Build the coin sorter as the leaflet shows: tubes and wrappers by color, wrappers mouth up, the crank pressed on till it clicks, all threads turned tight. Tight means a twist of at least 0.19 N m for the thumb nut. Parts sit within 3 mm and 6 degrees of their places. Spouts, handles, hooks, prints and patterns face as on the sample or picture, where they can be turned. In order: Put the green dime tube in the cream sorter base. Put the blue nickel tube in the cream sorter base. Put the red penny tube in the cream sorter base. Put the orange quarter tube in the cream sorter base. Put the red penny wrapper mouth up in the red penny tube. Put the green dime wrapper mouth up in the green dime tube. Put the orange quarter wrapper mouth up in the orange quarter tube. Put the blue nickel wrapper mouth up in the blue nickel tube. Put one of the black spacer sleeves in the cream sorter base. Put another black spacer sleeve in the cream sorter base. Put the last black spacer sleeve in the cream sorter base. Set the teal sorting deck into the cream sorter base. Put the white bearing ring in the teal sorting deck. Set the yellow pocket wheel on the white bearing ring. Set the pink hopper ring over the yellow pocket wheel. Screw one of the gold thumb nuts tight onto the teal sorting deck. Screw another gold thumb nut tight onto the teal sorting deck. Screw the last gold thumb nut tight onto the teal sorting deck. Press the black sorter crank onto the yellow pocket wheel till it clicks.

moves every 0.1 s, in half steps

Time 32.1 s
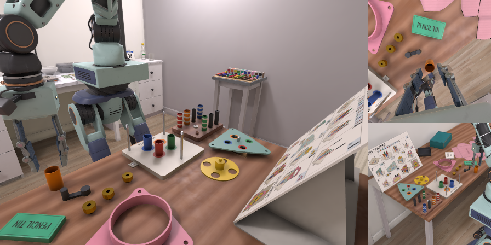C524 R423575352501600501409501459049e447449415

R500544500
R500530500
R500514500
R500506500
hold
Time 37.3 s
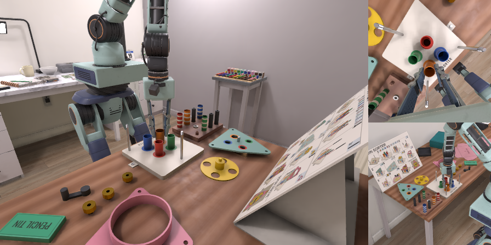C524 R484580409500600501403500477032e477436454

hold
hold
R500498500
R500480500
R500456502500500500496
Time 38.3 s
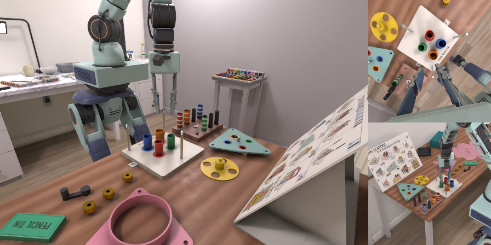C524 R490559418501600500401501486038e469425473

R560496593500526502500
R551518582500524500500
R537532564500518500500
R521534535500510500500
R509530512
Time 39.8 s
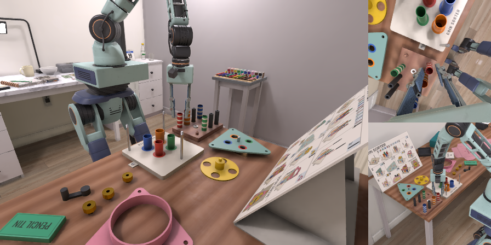C524 R501573438500600500400500505038e479432482

hold
R500500500500500500481
R500500500
hold
hold
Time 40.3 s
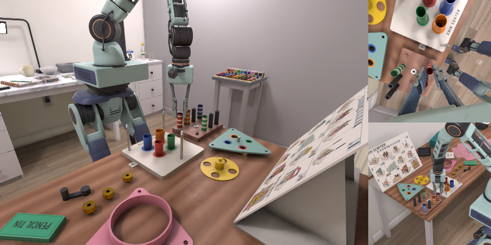C524 R501573438500600500400500505021e479432482

hold
hold
R500478500
R498456496
R493436476
R484428449
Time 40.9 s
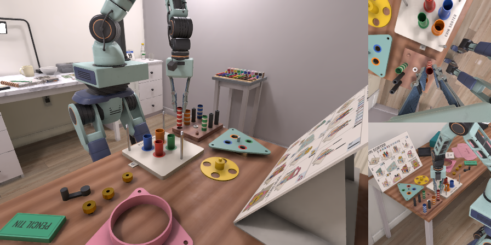C524 R500567437501600500400500505021e474427484

R475440421
R468462403
R464474392
R462478392
R464480392e512520442
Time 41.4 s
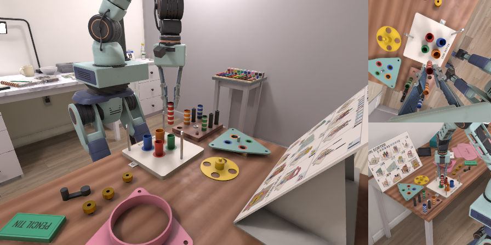C524 R492554411501600501400501505021e471426472

R466488395e516524441
R470506411e516528441
R475522431
R488528461
R497526486
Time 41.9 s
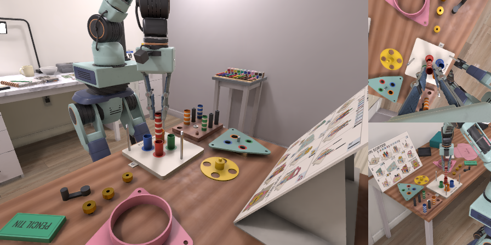C524 R486556389500600501400500505021e475433457

hold
R500504502
hold
hold
hold
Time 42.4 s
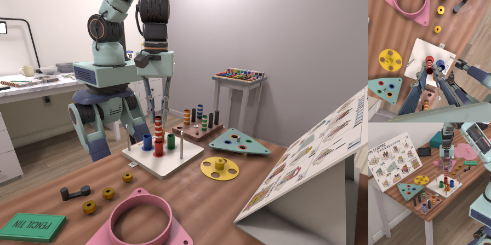C524 R486558389500600500400500505021e475434457

R500500500
R500502500
R500504502
R500506502500492500500
R502508500500480500500
R500506498500472500500
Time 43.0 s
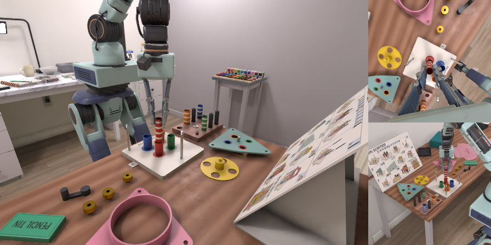C524 R486559389500600500400500495021e475434456

R498506498500468500500
R500506498500468500500
R500506500500468500500
R500504500500468500500
R500506502500468500500
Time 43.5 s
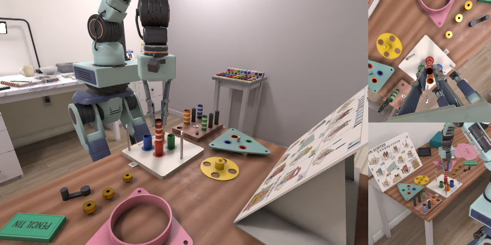C524 R486560389501600500406500466021e473433454

R500506502502468500500
R500504500500468500500
R500502500500468500500
R500504500500468500500
R500504498500476500500
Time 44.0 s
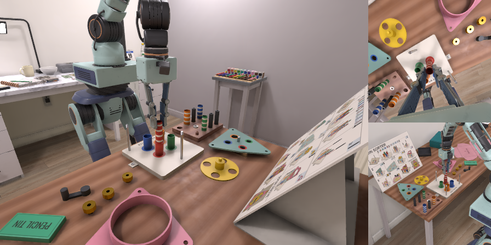C524 R486562389500600500420500440021e470432451

R500502500
R500500500500498500500
hold
hold
R500514500e512510498
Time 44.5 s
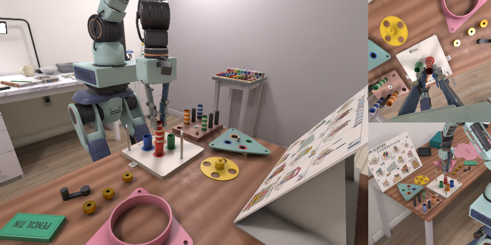C524 R486562389500600500422500438021e470432451

R500530500
R500542502
R498546502
R500536500
R500522500
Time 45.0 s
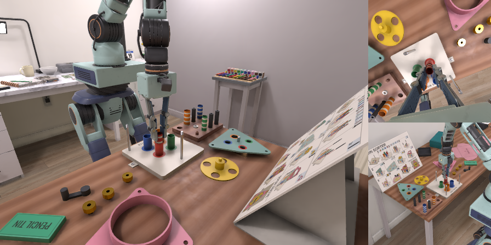C524 R486571389500600500422500438021e474437447

R500510500
hold
hold
R500500500500500500510
hold
hold
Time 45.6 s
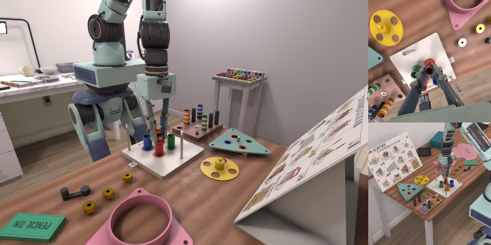C524 R486573389500600500422500438024e474438446

hold
R502488500
R502466500
R513444515500506500506
R536432538500514500500
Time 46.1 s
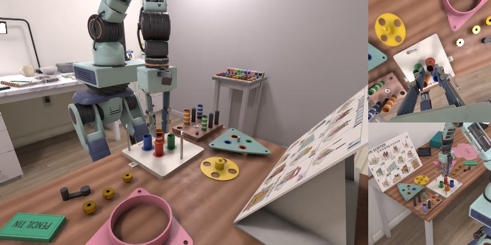C524 R487566390500600500421500439031e472434450

R562444561500522500500
R579470577500530502500
R585490586500534502500
R588498590500534500500e531506571
R586500590500534498500e531510569
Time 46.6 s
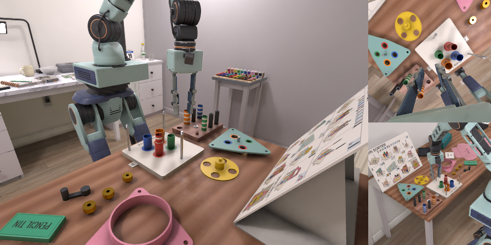C524 R506558411500600500407500462037e476431470

R586500590502534500500
R581508581502532500500
R569526569500528498500
R546536546500518498500
R521534521500508500500
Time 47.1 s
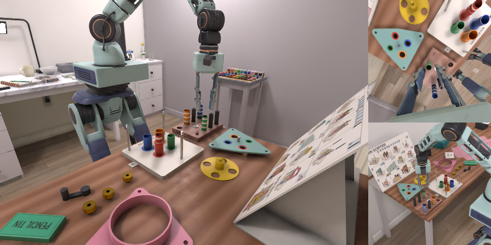C524 R525562431500600500401500487037e484436483

R506524506
R500510500
R498502500502500498500
hold
hold
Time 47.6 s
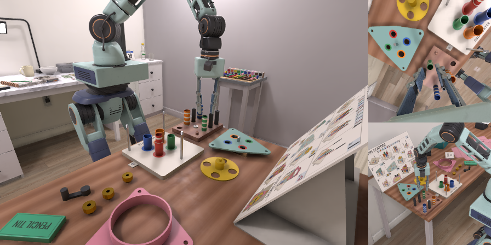C524 R526565432500600501401500489037e485438483

R498520500
R496538502
R496540502
R500528500
R500516500
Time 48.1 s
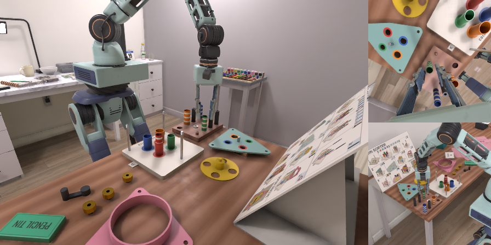C524 R525572432500600501401500489037e489441481

hold
hold
R498498500500500500481
hold
R500500500
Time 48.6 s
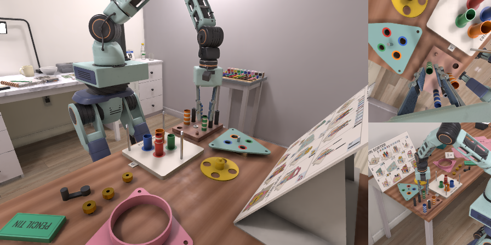C524 R525573432500600501401500489030e489441481

hold
hold
hold
R500476500
R496450496
R477422475e464460509
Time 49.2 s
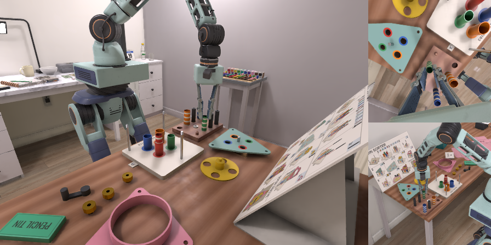C524 R525572432499600501401500489020e487439481

R454410452
R435434435
R439464435
R463488464
hold
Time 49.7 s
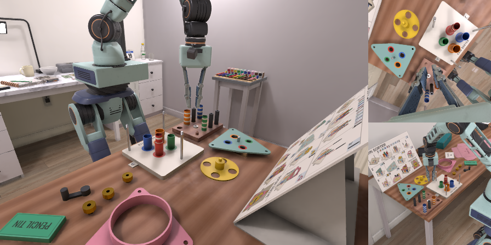C524 R512555418501600501401501489018e478431476

R502502502
hold
R500500500500500500519
R510502510
R523504523
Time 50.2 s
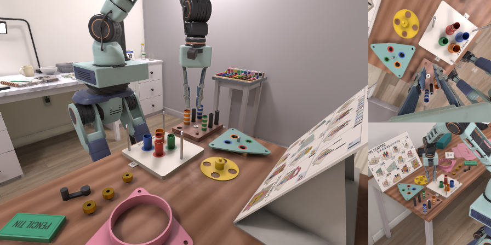C524 R513556419500600501401501489030e478431477

R540508538
R554514552
R550526550
R536540538
R521540521
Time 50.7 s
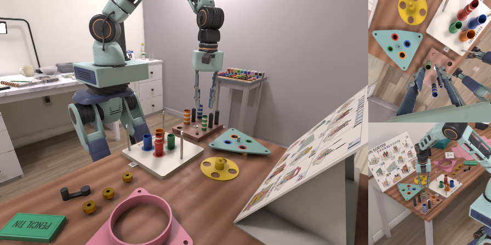C524 R524561431500600501401500489037e483435483

R508530506
R500516500
hold
R500500500
hold
hold
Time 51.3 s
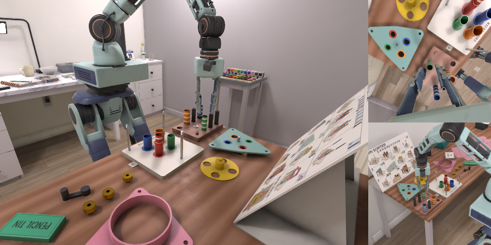C524 R525565432500600501401500489037e485437482

R500510500498500500500
R498522502
R498536502
R500542500
R500536500
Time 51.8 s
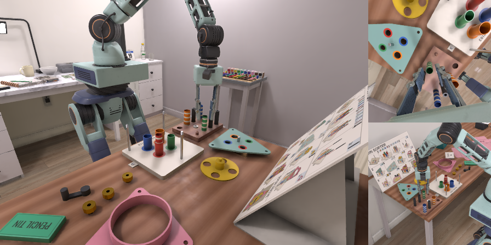C524 R525573432500600500401500489037e488441481

R500524500
R500512502
R500504500
hold
R500500500500500500481
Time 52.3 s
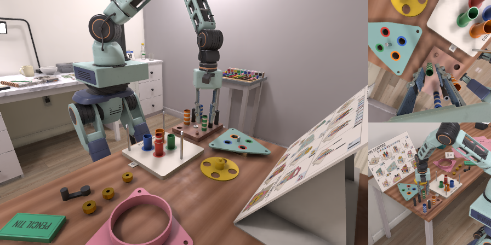C524 R525576432500600500401500489037e489442480

R500500500
hold
hold
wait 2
R500492500e500498508
R500484500
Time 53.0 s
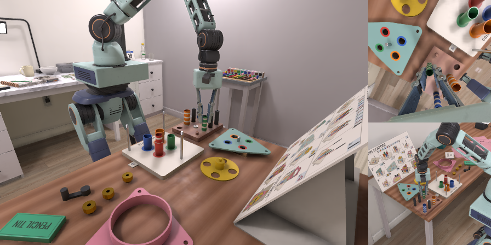C524 R525576432500600500401500489020e490442480

hold
hold
hold
hold
R504490500500500508500
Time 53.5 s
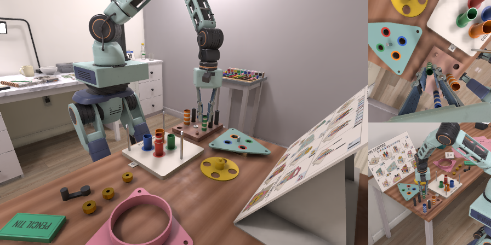C524 R525575432500600500401500489020e489442481

R506490500500500512500
R500492500500500494500
R492494500501500478500
R498494500500500494500
R506494500497500518500
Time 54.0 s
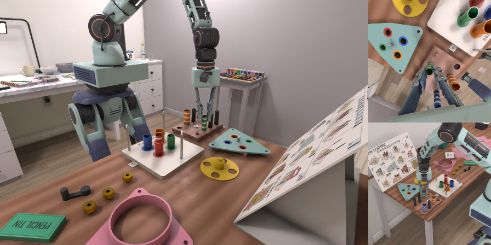C524 R525574432503600501401503489020e488441480

R502496500498500506500
R494496500501500484500
R498496500502500496500
R506498500499500516500
R502498500498500504500
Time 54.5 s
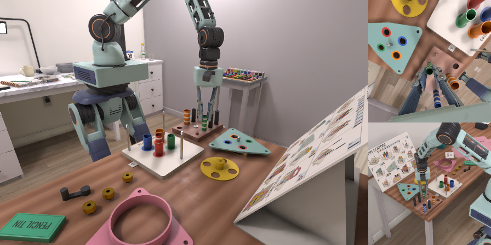C524 R525574432500600501401500489020e490443481

R492498500501500482500
R494498498500500488500
R500498500500500508500
R502498500
hold
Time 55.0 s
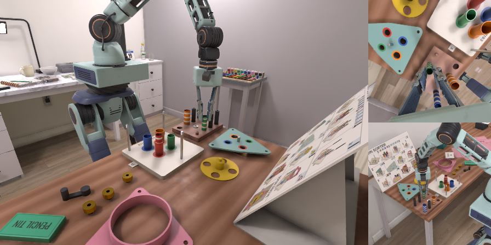C524 R525574432500600500401500489020e489441480

hold
R504498500500500508500
R508498500500500512500
R500498500500500496500
R492496500501500478500
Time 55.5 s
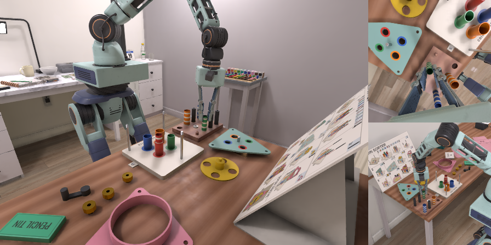C524 R525573432498600500401498489020e490442481

R498496500500500494500
R508496500497500518500
R502496500498500506500
R494496500501502482500
R498496500502502494500
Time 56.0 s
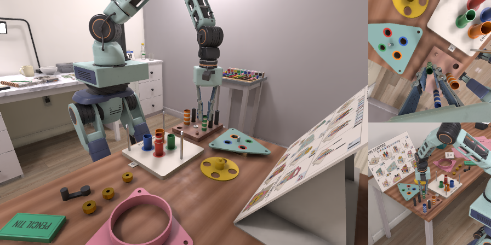C524 R525573432503600500401503489020e487440479

R508496500499500518500
R502496500500500506500
R492496500501500482500e473472483
R494496500501500486500
R500494500500500506500
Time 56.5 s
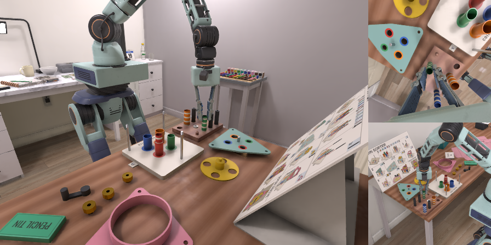C524 R525573432505600501401505489020e487439479

R502494500500500510500
hold
hold
R504496500498500508500
R508494502498500512500
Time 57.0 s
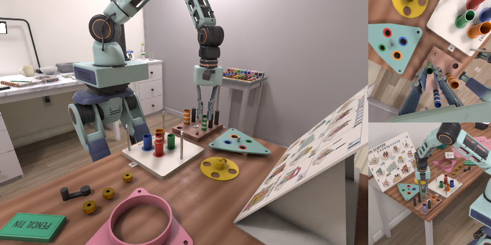C524 R525573432498600500401498489020e489442482

R500496500500500496500
R492496500503500478500
R498496500500500494500
R508496502499500518500
R502496502500500506500
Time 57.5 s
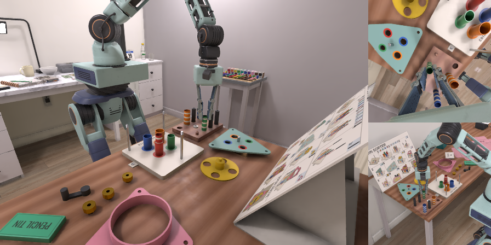C524 R525572432497600500401497489020e489442482

R492496500501500484500
R498496500500500494500
R508496502499500516500
R502496502500500506500
R492496500501500484500
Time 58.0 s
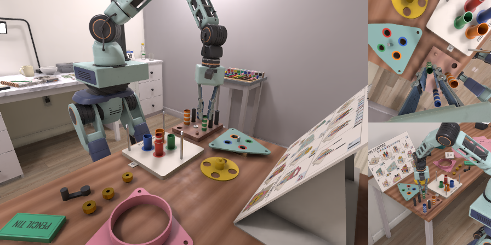C524 R525572432497600500401497489020e489442482

R494496500500500488500
R500496500500500506500
hold
R500496500500500504500
hold
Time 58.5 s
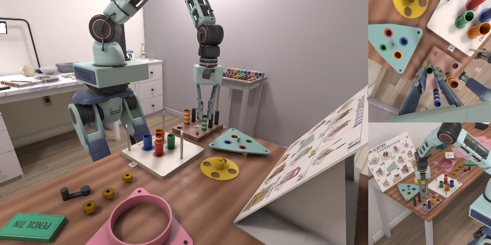C524 R525572432500600500401500489020e488440481

hold
R506496502500500508500
R508496502500500512500
R500496502500500494500
R492496500501500478500
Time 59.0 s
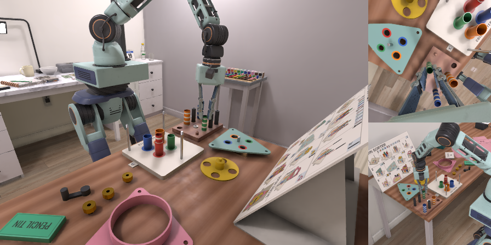C524 R525572432498600500401498489020e489441482

R498496500500500494500
R508496502499500518500
R502496502500500506500
R492496500501500484500
R500496500500500494500
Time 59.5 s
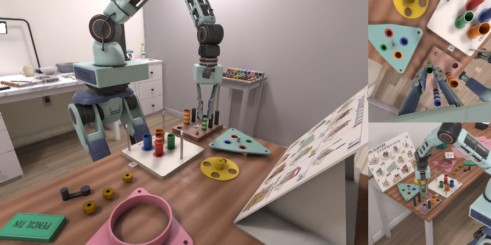C524 R525571432503600501401503489020e486439480

R508496502499500516500
R502496502500500506500
R492496500501500482500
R494494500501500486500
R500494500500500506500
